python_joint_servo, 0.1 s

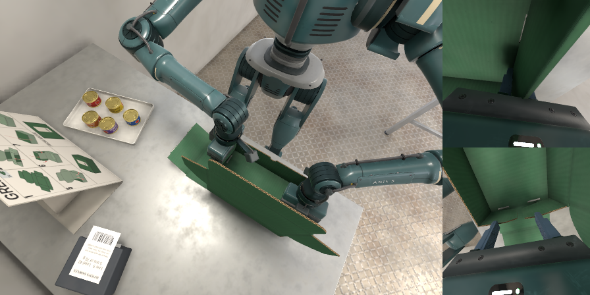R joints 67 21 -86 99 -112 89 -6, 403 -30 93, 1 0 -100, 100 -9 1, 75. L joints 68 50 -101 105 47 -64 65, 459 235 25, 32 7 -94, 7 99 10, 16. Torso joints 450. Base. Camera 646 50 670, -41 -15 -90, -47 88 6
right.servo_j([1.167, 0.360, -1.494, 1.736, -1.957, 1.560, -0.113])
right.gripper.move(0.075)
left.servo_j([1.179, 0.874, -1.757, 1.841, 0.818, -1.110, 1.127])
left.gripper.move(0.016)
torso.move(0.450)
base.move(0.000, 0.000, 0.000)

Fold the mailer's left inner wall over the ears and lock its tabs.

right.servo_j([1.166, 0.356, -1.497, 1.727, -1.956, 1.560, -0.119])
right.gripper.move(0.076)
left.servo_j([1.150, 0.843, -1.776, 1.801, 0.781, -1.092, 1.145])
left.gripper.move(0.010)
torso.move(0.448)
